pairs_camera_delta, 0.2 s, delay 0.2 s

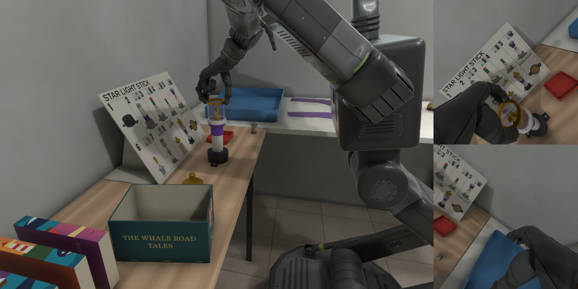R 185 -408 1145, 4 92 39, -96 -8 28, 96, tips 15 -12 123, 21 106 124, 4 106 125, -13 107 122, -28 104 102. L -3 -141 853, 3 92 39, 90 15 -42, 54, tips 15 -11 125, 24 -81 125, 6 -81 125, -10 -40 59, -21 -40 53. Base. Camera 415, -3 -92 -39

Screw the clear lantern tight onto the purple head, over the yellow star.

R: position x=+0 y=+0 z=+0 rotation rx=+0.0 ry=+0.0 rz=+0.1 | L: position x=+0 y=+0 z=+0 rotation rx=+1.7 ry=+39.1 rz=+16.7 grip=-15 thumb thumb_x=+1 thumb_y=-18 thumb_z=-2 index index_x=-1 index_y=+9 index_z=-1 middle middle_x=+0 middle_y=+9 middle_z=-2 ring ring_x=+0 ring_y=-1 ring_z=-2 little little_x=+0 little_y=-1 little_z=-2 | base forward=+0 left=+0 turn_left=+0.0
